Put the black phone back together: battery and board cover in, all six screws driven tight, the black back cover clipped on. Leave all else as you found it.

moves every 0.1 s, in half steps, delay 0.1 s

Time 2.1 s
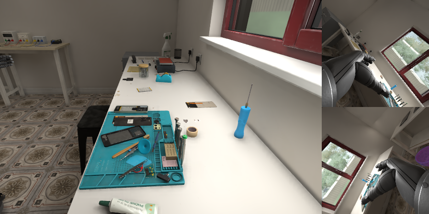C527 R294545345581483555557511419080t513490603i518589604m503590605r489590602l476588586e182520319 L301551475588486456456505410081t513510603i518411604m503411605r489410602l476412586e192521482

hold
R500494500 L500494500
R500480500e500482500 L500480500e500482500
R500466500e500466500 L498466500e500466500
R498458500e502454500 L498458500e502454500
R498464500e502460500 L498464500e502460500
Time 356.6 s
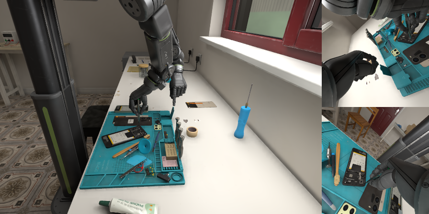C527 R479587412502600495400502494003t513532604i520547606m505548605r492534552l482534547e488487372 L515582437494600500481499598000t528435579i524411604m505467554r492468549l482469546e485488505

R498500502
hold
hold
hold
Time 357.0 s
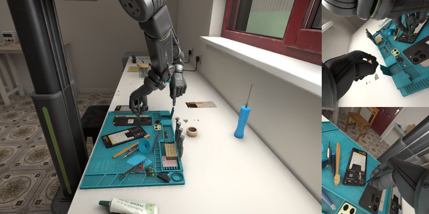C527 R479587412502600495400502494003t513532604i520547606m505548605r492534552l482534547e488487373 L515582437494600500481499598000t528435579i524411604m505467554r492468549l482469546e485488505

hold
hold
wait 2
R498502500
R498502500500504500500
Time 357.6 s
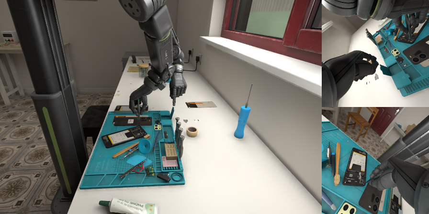C527 R479587412502600495400502494003t513532604i520547606m505548605r492534552l482534547e488487373 L515582437494600500481499598000t528435579i524411604m505467554r492468549l482469546e485488505

R498500502500508500500
R498500502500516500500
R498500500500520500500
R498500500500526500500
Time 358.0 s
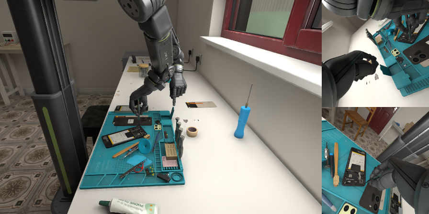C527 R479587412502600495400502501003t513532604i520547606m505548605r492534552l482534547e487487371 L515582437494600500481499598000t528435579i524411604m505467554r492468549l482469546e485488505

R498500500500532500500
R498500500500538500500
R498500500500542500500
R496500499500542498500
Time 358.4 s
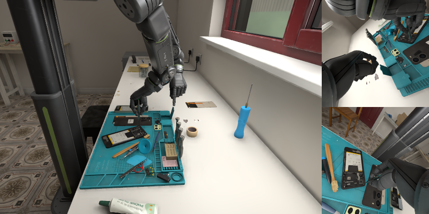C527 R479587412501600495402502520003t513532604i520547606m505547605r492534552l482534547e485488367 L515582437494600500481499598000t528435579i524411604m505467554r492468549l482469546e485488505

R498500500500544498500
R498500500500544500500e486498472
R498500500500544500500
R498500500500544500500
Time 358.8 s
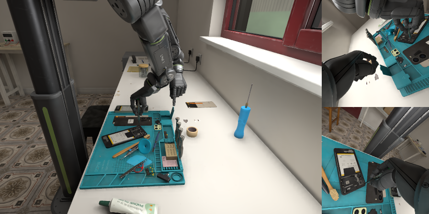C527 R479587411500600494410502543003t513532604i520547606m505547605r492534552l482534547e483487362 L515582437495600500481499598000t528435579i524411604m505467554r492468549l482469546e485488505

R498500500500542500500
R498500500500544500500
R498500500500544500500
R498500500500544500500
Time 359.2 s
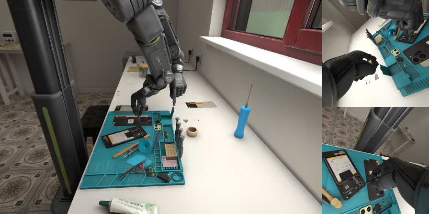C527 R479587411498600494423502564003t513532604i520547606m505548605r492534552l482534547e479487357 L515582437494600500481499598000t528435579i524411604m505467554r492468549l482469546e485488505

R496500501500542500500e484496475
R498500500500540498500
R498500502500538498500
R498500500500534500500
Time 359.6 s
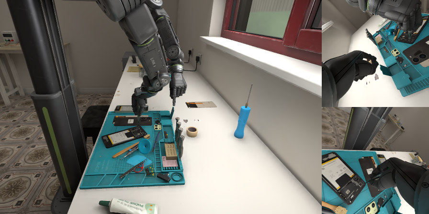C527 R479587411498600495440502580003t513532604i520547606m505547605r492534552l482534547e477487353 L515582437494600500481499598000t528435579i524411604m505467554r492468549l482469546e485488505

R498500502500530500500
hold
hold
hold
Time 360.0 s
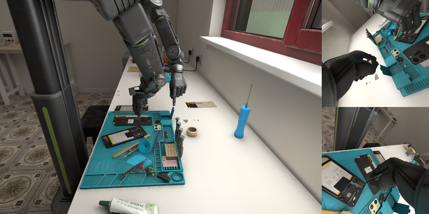C527 R478587411497600495450502587003t513532604i520547606m505547605r492534552l482534547e475486351 L515582437494600500481499598000t528435579i524411604m505467554r492468549l482469546e485488505

R498500502500502500500
hold
hold
hold
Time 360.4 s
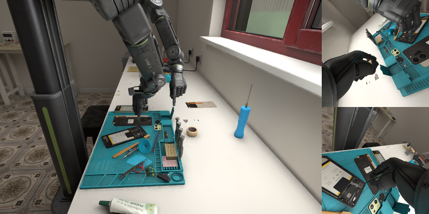C527 R478587411497600496451502587003t513532604i520547606m505547605r492534552l482534547e475487351 L515582437494600500481499598000t528435579i524411604m505467554r492468549l482469546e485488505

R498500500500508500500
R498500500500516500500
R498500500500528500500
R498500502500536500500e490494486
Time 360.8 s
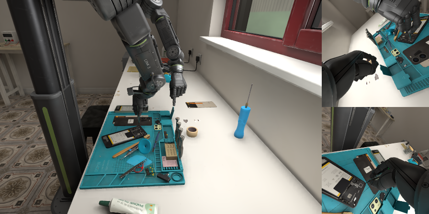C527 R478587411496600496457502590003t513532604i520547606m505548605r492534552l482534547e474486350 L515582437494600500481499598000t528435579i524411604m505467554r492468549l482469546e485488505

R498498502500542500500
R498498502500546500500
R498500502500550498500
R498500502500552498500
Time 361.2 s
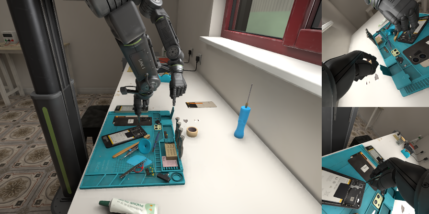C527 R478587411495600497481502598003t513532604i520547606m505548605r492534552l482534547e472485347 L515582437494600500481499598000t528435579i524411604m505467554r492468549l482469546e485488505

R495500505500552500500e534472514
R493498505502550500500e568458543
R495498503502550500500e573458552
R500498498500550500500e549474538
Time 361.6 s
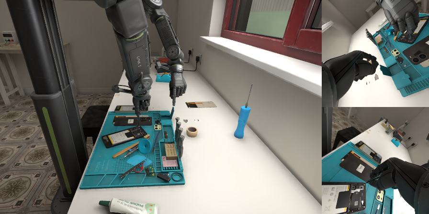C527 R478587412494600500509501600003t512531604i520547606m505548605r492534552l482534547e480480351 L515582437494600500481499598000t528435579i524411604m505467554r492468549l482469546e485488505

R501500494496552499500e514494512
R499500496496552499500e491506493
R496500497498552500500e475516480
R496498499500552500500e466522474
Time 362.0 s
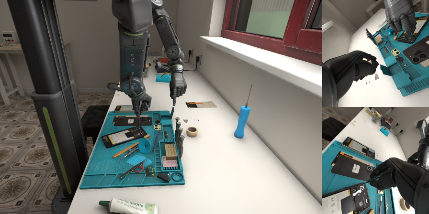C527 R478587411494600500537502593003t512531604i520547606m505548605r492534552l482534547e480479352 L515582437495600500481499598000t528435579i524411604m505467554r492468549l482469546e485488505

R498498502500552500500e456526471
R498498502500552500500e452528470
R498500502498552498500
R496500501498552498500
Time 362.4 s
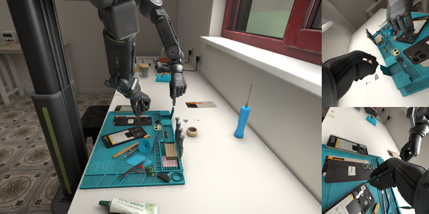C527 R478587412494600502563502578003t512531604i520547606m505548605r492534552l482534547e474484347 L515582437494600500481499598000t528435579i524411604m505467554r492468549l482469546e485488505

R496500499498552498500
R496498501500552500500
R498498502500552500500
R498498502500552500500
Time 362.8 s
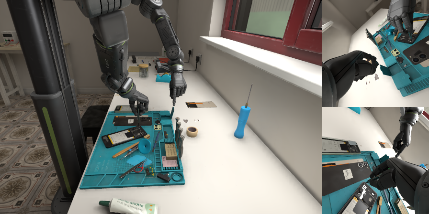C527 R478587411495600503582502557003t512531604i520547606m505548605r492534552l482534547e470487347 L515582437494600500481499598000t528435579i524411604m505467554r492468549l482469546e485488505

R498500502500552500500
R497500504500552500500
R497498504500552498500
R498498502500552498500
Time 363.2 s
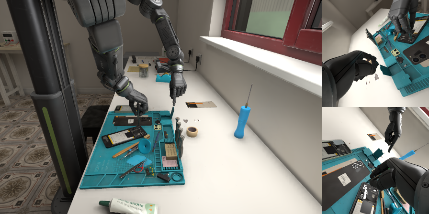C527 R478587412496600504595503531003t512531604i520547606m505548605r492534552l482534547e467492348 L515582437494600500481499598000t528435579i524411604m505467554r492468549l482469546e485488505

R498498502500552500500
R498500502500552500500e475532514
R497500504498552500500e468536513
R495500503498552500500e458538510
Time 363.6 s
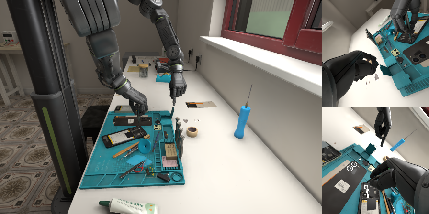C527 R478587412497600505600503502003t512531604i520547606m505548605r492534552l482534547e463496350 L515582437494600500481499598000t528435579i524411604m505467554r492468549l482469546e485488505

R498498502498548500500e452540509
R498498502500544500500e446538508
R498500500500532498500
R498500500
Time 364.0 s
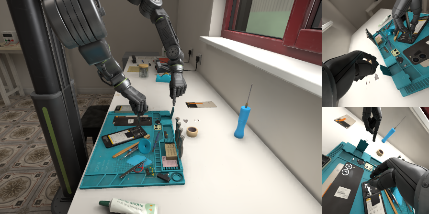C527 R478587412498600505597503477003t512531604i520547606m505548605r492534552l482534547e455502351 L515582437494600500481499598000t528435579i524411604m505467554r492468549l482469546e485488505

hold
hold
hold
hold
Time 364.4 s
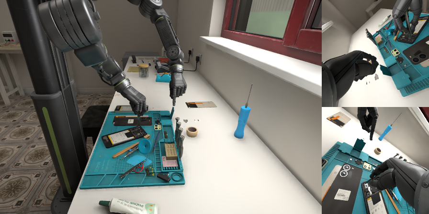C527 R478587412499600505596502474003t512531604i520547606m505548605r492534552l482534547e454503351 L515582437494600500481499598000t528435579i524411604m505467554r492468549l482469546e485488505

hold
R498498502e492504499
R498496502e488504498
Re485506496
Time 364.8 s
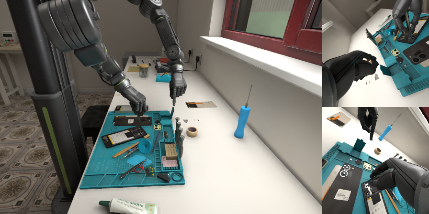C527 R478587412499600505597502474003t512531604i520547606m505548605r492534552l482534547e453503351 L515582437494600500481499598000t528435579i524411604m505467554r492468549l482469546e485488505

R498496500
Re483504495
R498498498
R498498498e481504495
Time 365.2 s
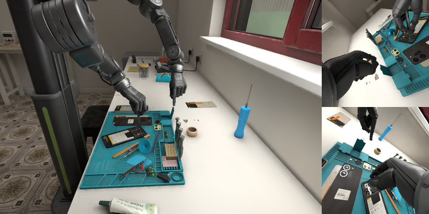C527 R478587412499600506597502474003t512531604i520547606m505548605r492534552l482534547e451504350 L515582437494600500481499598000t528435579i524411604m505467554r492468549l482469546e485488505

R496498497e483504495
Re486504498
hold
R498496500
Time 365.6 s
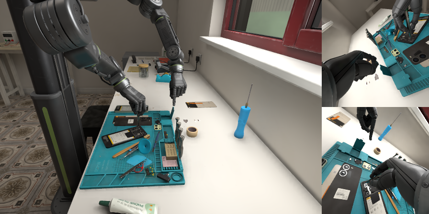C527 R477587411499600505597502474003t512531604i520547606m505548605r492534552l482534547e448504350 L515582437495600500481499598000t528435579i524411604m505467554r492468549l482469546e485488505

R500494502e490502498
R500492502e486504498
R499490504e482504497
Re484506499
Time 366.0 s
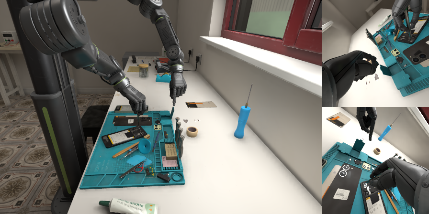C527 R478586411499600505597502474003t512531604i520547606m505548605r492534552l482534547e447505349 L515582437494600500481499598000t528435579i524411604m505467554r492468549l482469546e485488505

hold
hold
hold
R498500502
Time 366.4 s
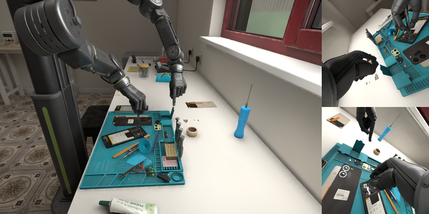C527 R478585411499600505597502474003t512531604i520547606m505548605r492534552l482534547e445505349 L515582437495600500481499598000t528435579i524411604m505467554r492468549l482469546e485488505

hold
hold
hold
hold
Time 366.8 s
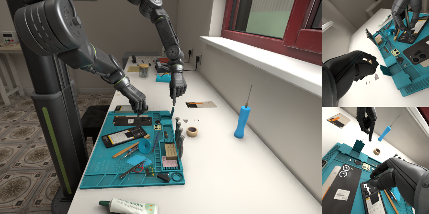C527 R478585412499600505597502474003t512531604i520547606m505548605r492534552l482534547e445505349 L515582437494600500481499598000t528435579i524411604m505467554r492468549l482469546e485488505

R498498502500484500500e485496492
R498498502500466500500
R498498500500450500500
R500498500500440500500
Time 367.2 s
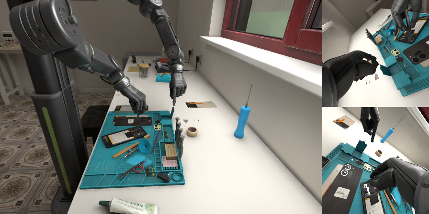C527 R478585412498600505599502488003t512531604i520547606m505548605r492534552l482534547e444504347 L515582437494600500481499598000t528435579i524411604m505467554r492468549l482469546e485488505

R500500500500432500500
R500500500500424500500
R498500500500416500500 L498498502
R498498500500408500500
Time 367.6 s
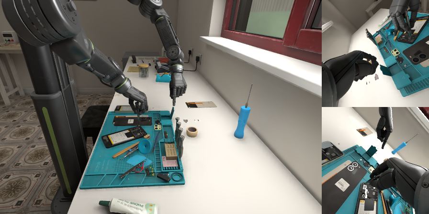C527 R478585412496600504596502528003t512531604i520547606m505548605r492534552l482534547e448498342 L515582437494600500481499598000t528435579i524411604m505467554r492468549l482469546e485488505

R498498500500398500500
R500498502502388500500e586438493
R500498502502378500500e623428517
R502498500502372500500e647422543
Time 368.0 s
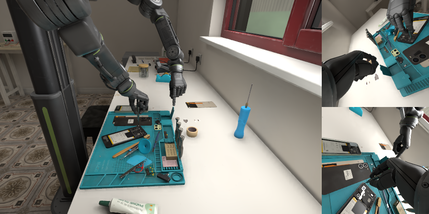C527 R477586412495600502564501577003t512531604i520547606m505548605r492534552l482534547e459489340 L515582437495600500481499598000t528435579i524411604m505467554r492468549l482469546e485488505

R503498496500364500500
R503498492498360500500e622440572
R501498492496356499500e586468568
R501498494496356501500e550498556
